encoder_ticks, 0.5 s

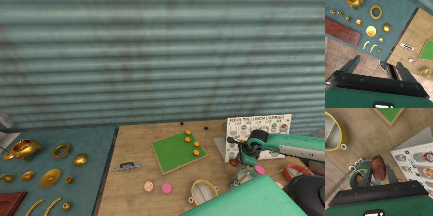R joints 81 104 -119 124 -112 57 -25, 284 -522 139, 1 0 -100, 77 -63 0, 42. L joints -27 131 26 100 125 -78 26, 548 402 502, 0 0 -100, 0 -100 0, 110. Torso joints 787. Base. Head -20 40. Camera 133 -30 788, 72 -26 -65, -34 -94 0
2971,3227,693,3461,777,2702,1769,42,1739,3541,2347,3188,3468,1166,2339,110,787,0,0,2048,1821,2504

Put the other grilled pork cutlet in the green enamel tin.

2917,3344,713,3503,770,2681,1418,38,1736,3542,2348,3186,3468,1166,2338,110,787,0,0,2048,1822,2504
